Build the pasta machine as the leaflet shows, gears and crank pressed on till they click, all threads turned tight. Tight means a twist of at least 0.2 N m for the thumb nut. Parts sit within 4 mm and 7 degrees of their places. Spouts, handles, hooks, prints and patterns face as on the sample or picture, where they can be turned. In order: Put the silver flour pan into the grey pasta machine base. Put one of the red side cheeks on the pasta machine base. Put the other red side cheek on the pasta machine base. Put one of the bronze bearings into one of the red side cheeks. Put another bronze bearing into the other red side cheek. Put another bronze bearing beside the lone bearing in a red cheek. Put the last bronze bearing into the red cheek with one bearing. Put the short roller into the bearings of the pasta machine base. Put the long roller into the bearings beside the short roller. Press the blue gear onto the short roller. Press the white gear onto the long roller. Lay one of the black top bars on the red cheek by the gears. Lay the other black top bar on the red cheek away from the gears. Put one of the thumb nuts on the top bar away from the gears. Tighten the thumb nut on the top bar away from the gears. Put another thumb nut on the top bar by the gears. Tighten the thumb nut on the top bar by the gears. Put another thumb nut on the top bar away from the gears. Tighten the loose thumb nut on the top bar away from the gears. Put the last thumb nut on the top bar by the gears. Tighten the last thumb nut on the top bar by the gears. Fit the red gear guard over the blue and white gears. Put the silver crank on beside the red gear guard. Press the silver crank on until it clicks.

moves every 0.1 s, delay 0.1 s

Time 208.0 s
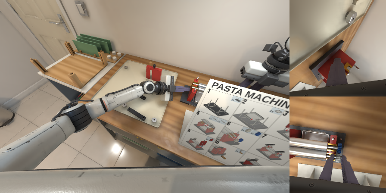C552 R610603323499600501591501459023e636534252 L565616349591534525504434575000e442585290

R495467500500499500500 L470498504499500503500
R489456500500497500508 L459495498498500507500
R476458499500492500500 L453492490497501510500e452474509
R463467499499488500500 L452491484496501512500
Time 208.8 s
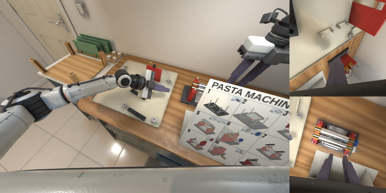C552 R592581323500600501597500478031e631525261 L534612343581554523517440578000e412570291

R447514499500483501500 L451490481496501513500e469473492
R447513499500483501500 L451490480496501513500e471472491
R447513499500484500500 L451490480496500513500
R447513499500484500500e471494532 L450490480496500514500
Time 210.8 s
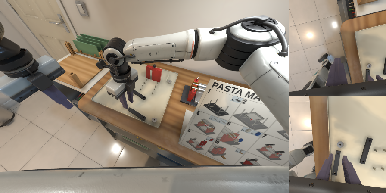C552 R481612320500600500555500584031e554532306 L428588302502600501549498587000e369536256

hold
hold
R501507500
R501515501500501500500
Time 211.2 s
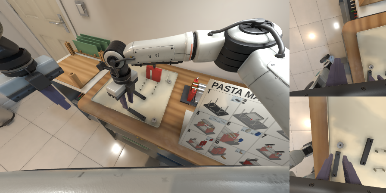C552 R481613320500600500555500584031e554533306 L427588302501600500549500587000e370536256

R500523501
R500526500
R500522499
R500514500
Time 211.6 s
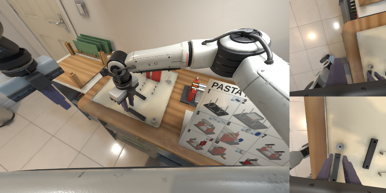C552 R481622320500600500555500583031e553537306 L427588302501600500549500587000e370536256

R500507500
hold
hold
R500499500500500500469
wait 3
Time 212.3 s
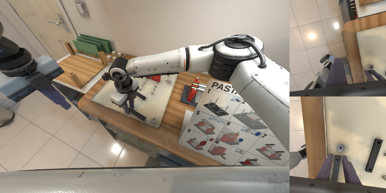C552 R481626320500600500555500583031e553540306 L427588302501600500549500587000e370536256

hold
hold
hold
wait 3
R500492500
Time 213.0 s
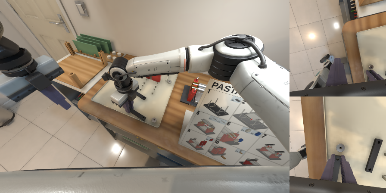C552 R481626320500600500555500583019e553539306 L427588302501600500549500587000e370536256

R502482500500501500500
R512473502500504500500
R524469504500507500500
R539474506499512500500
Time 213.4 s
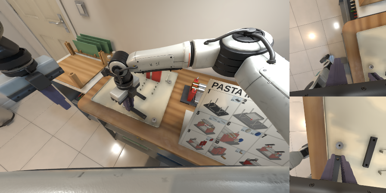C552 R483619321500600501558500582020e556535306 L427588302501600500549500587000e370536256

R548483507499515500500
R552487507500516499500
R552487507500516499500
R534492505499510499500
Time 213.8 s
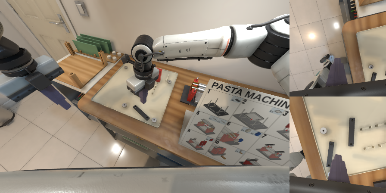C552 R503610324499600501573500568000e575529305 L427588302501600500549500587000e369536256

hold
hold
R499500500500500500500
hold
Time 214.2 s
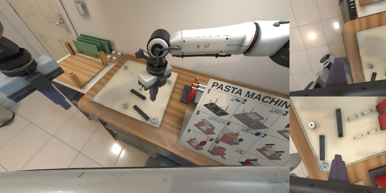C552 R512608325500600500579500561000e583528303 L427588302501600500549500587000e370536256

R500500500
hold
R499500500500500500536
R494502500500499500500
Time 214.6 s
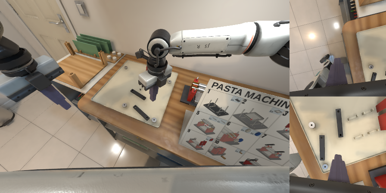C552 R512608325500600500579500561000e583528303 L427588302501600500549500587000e370536256

R486504499500498500500
R474507499500496500500
R465509499500494500500
R461510499500494500500
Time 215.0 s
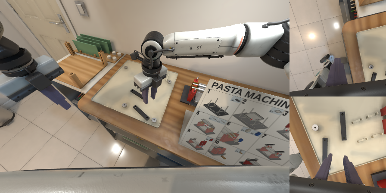C552 R505609325500600500577500563036e577529304 L427588302501600500549500587000e370536256

R464509499500494500500
R473507499500496500500
R484504500501498500500
R493502500
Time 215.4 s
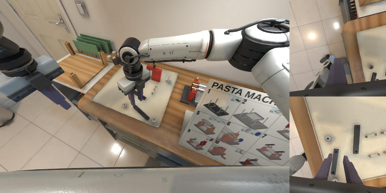C552 R490613324500600499572500570036e562533306 L427588302501600500549500587000e370536256

hold
hold
R500501500
R500507500
R500514500
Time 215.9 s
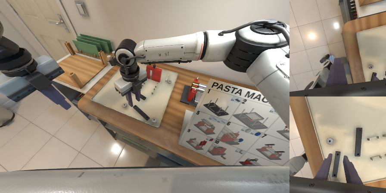C552 R488614324500600500571500570036e560533306 L427588302501600500549500587000e370536256

R500521501
R500525500
R500521500
R500513500
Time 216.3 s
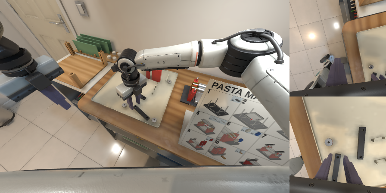C552 R488621324500600500571500570036e559538306 L427588302501600500549500587000e370536256

R500506500
hold
hold
R501500500500499500464
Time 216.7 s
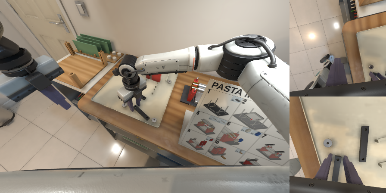C552 R488626324500600500571500570036e559540306 L427588302501600500549500587000e370536256

hold
hold
hold
hold
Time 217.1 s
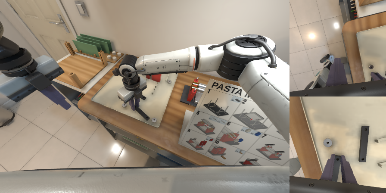C552 R489626324500600500571500571019e559540306 L427588302501600500549500587000e370536256

hold
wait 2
R500492500
R500482500
R503468501500501500500
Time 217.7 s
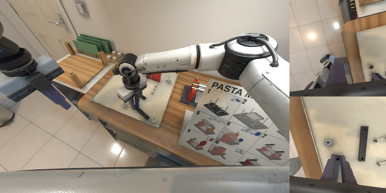C552 R489625324500600500571500571019e559539306 L427588302501600500549500587000e370536256

R508458501499503500500
R519457502499506500500
R531462503500508500500
R542473505500511500500
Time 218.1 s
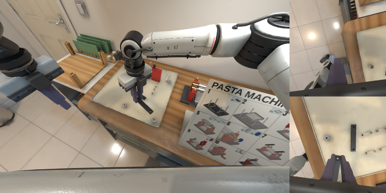C552 R495606325500600500575500566019e565530306 L427588302501600500549500587000e370536256

R548484506499514499500
R551491506499515499500e543491488
R552493507499514499500
R552494507499514500500
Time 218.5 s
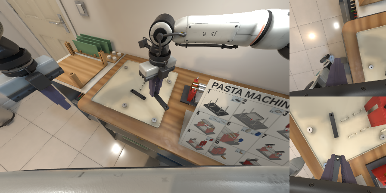C552 R516599328500600500587500549019e584525302 L427588302501600500549500587000e370536256

R551494506500515500500
R552494506500515499500
R552494506500514499500
R552494507500514499500
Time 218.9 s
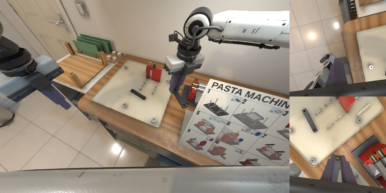C552 R536597330500600500595500531019e602524294 L427588302501600500549500587000e370536256

R552494507500515499500e528498477
R552494507499515499500
R552493507500515500500
R552494506500514499500
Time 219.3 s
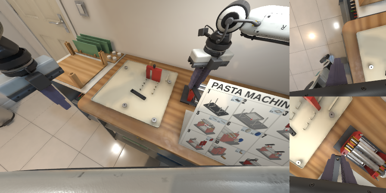C552 R562594333500600500600500506019e615525283 L427588302501600500549500587000e370536256

R552494506500514499500
R551494507500515499500
R552494507500515499500
R552494507500514499500e511499483
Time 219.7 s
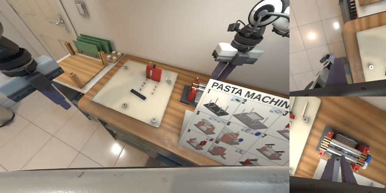C552 R585591336500600500599500483019e624527274 L427588302501600500549500587000e370536256

R551495506500514500500
R548501506500514500500
R541510505500512499500
R525515504500507499500
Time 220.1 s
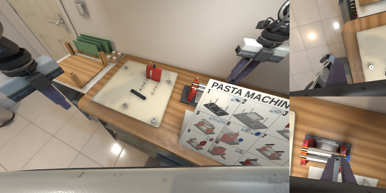C552 R607591339500600500593500463019e628527268 L427588302501600500549500587000e370536256

R510516502
R502510500
R499503500
hold
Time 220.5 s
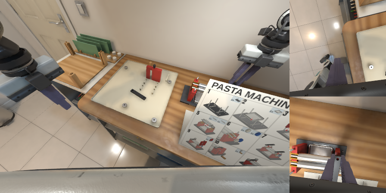C552 R611596339500600500591499459019e629530267 L427588302501600500549500587000e370536256

hold
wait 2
R500503499
R500507499
R500510499499501500500
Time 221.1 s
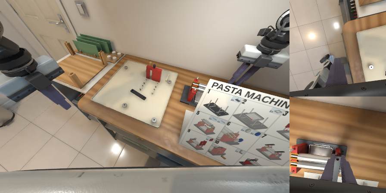C552 R611597339500600500591500459019e629530267 L427588302501600500549500587000e370536256

R500510500
R500510500
R500511500
R500510500
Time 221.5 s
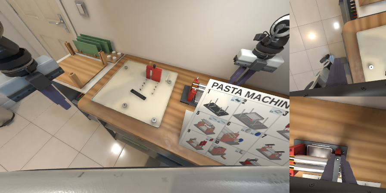C552 R611602339500600499591499459019e629531267 L427588302501600500549500587000e370536256

R500507500
R500503500
R500501500
hold
hold
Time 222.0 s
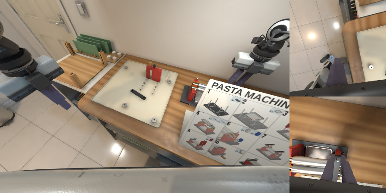C552 R611604339500600499591499459019e629532267 L427588302501600500549500587000e370536256

R500501500500500499510
R500501500500500499508
hold
hold
hold
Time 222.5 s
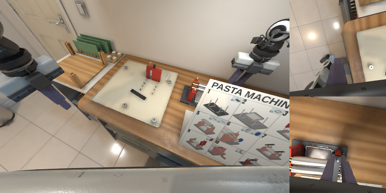C552 R611604339501600499591498459023e629532267 L427588302501600500549500587000e370536256

R500500500
hold
hold
R500491500
R498481500500499501500
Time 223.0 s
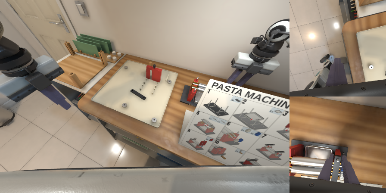C552 R611604339501600499591498459027e629532267 L427588302501600500549500587000e370536256

R489470500500496501500
R478466500500492500509
R463478500500487499500e492488510
R451495500500483500500e489491515
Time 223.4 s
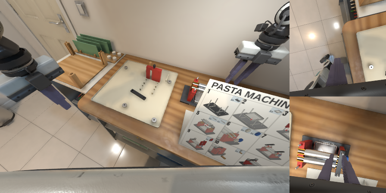C552 R604591339501600500594499467027e628529268 L427588302501600500549500587000e370536256

R446504500500481500500e487495518
R445507500500481501500e484496521
R445507500499482501500e482497522
R446508500500482500500
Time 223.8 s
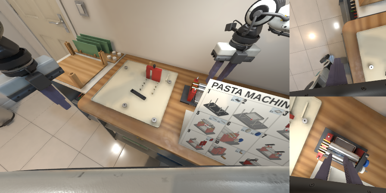C552 R583592339501600500600499491036e622526276 L427588302501600500549500587000e370536256

R446508500500481500500
R446507501500481501500
R446507501500481501500
R446507500500481501500
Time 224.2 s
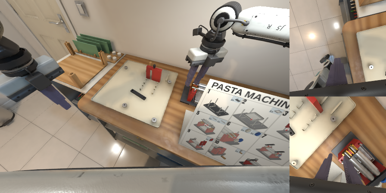C552 R556596339501600500597499523036e612525287 L427588302500600500549500587000e370536256

R446507500500481501500
R446507500500482501500e464500521
R446507500500482501500e460500520
R446506500501481501500
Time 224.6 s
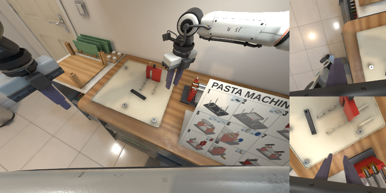C552 R532599339501600499587500550036e596526297 L427588302500600500549500587000e370536256

R446507500501481501500
R447509500500482501500
R453517501500484500500
R462525501501487500500
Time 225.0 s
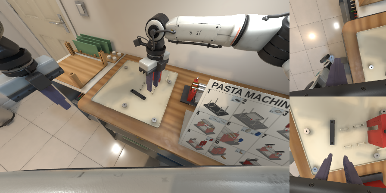C552 R509603339500600499569500572036e577528304 L427588302500600500549500587000e370536256

R478526500501492501500
R492521500
R500511500
hold
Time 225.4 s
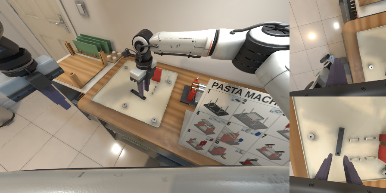C552 R501613339500600500561500579036e567534306 L427588302501600500549500587000e370536256

hold
hold
R500507501
R499515501
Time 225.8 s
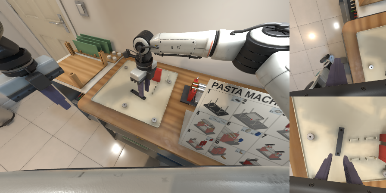C552 R501614340500600500562500579036e567535306 L427588302501600500549500587000e370536256

R499523500
R500525501
R500520500
R500513500
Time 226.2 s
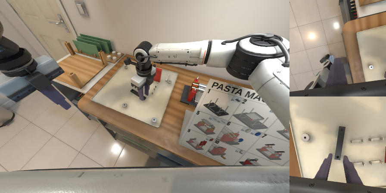C552 R501622340500600500562500579036e566539306 L427588302501600500549500587000e370536256

R500507500
hold
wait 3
R500500500500500500464
hold
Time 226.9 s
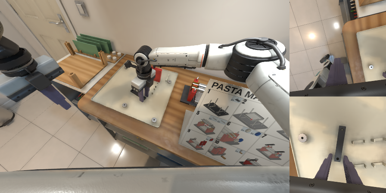C552 R501626340500600500562500579036e566541306 L427588302501600500549500587000e370536256

hold
hold
hold
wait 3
R500492500
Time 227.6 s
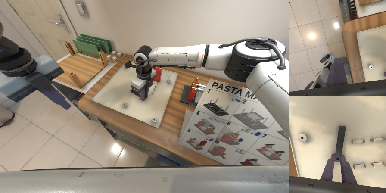C552 R501626340500600500562500579019e566541306 L427588302501600500549500587000e370536256

R501483500
R507473499500504500500
R515469499500509500500
R522475499499513500500
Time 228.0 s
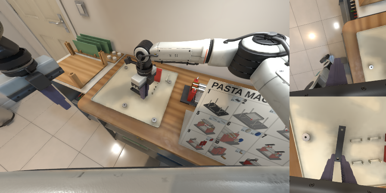C552 R502619339500600500563500577019e568538306 L427588302501600500549500587000e370536256

R528485498499516500500
R530490498500518499500e526488494
R530490497500518499500
R530490497499518500500
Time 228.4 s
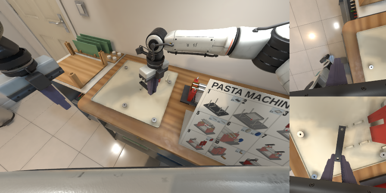C552 R512611339500600500577500563019e579532304 L427588302501600500549500587000e370536256

R531490498499518500500
R531490498500518499500
R530490498500518499500
R529490498500518500500
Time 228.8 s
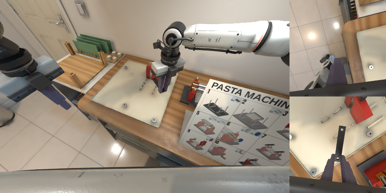C552 R527606338500600500593500536019e591529300 L427588302501600500549500587000e369536256

R530490498500518500500
R530490497500518499500
R530490497499517499500
R530490498499517500500
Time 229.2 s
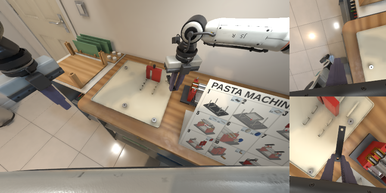C552 R538603337500600501599500512019e601527295 L427588302501600500549500587000e370536256

R530490498500518500500
R530490498500518499500
R530490498500518499500e517493484
R529490498500517500500
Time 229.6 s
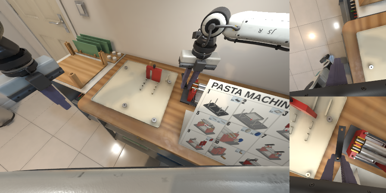C552 R553597336501600500598499482019e610525288 L427588302501600500549500587000e369536256

R527491498500516500500
R519499498500511499500
R510507499500506499500
R503507500
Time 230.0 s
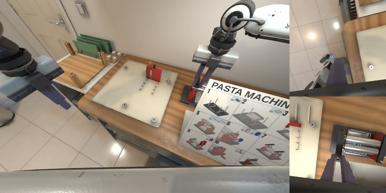C552 R564594335501600500592499461019e617524282 L427588302501600500549500587000e369536256

hold
hold
hold
R500503501
R501506501
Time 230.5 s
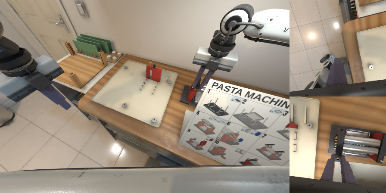C552 R565596335501600500591499458019e617525282 L427588302501600500549500587000e370536256

R501509501
R500510501
R500511500501500500500
R500511500
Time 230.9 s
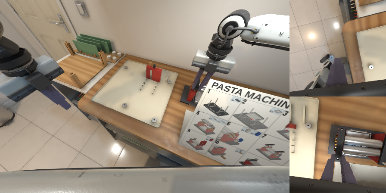C552 R565599335501600500591499458019e617526282 L427588302501600500549500587000e370536256

R500509500
R500507500
hold
hold
